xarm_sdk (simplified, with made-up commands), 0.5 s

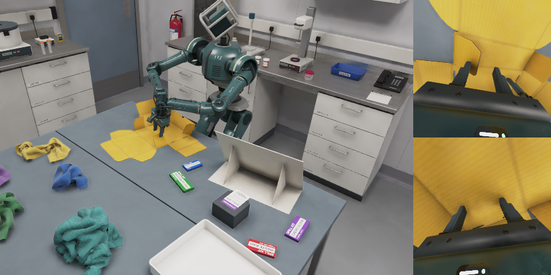R 443 -66 15, 0 0 -100, 97 -24 0, 75. L 550 62 65, 1 -23 -97, 1 -97 23, 50. Base. Camera 1399 1440 1028, -56 -64 -53, -76 64 4
right.set_servo_cartesian([443.1, -65.7, 14.8, -180.0, 0.2, 76.0])
right.set_gripper_position(581)
left.set_servo_cartesian([549.9, 62.5, 65.2, 166.7, -0.3, 0.7])
left.set_gripper_position(387)
base.move(0.0, 0.0, 0.0)

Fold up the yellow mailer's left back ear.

right.set_servo_cartesian([442.8, -66.1, -0.9, -179.4, 0.3, 76.0])
right.set_gripper_position(582)
left.set_servo_cartesian([548.8, 50.4, 39.5, 159.0, -0.3, 0.5])
base.move(-0.2, 0.1, 0.0)
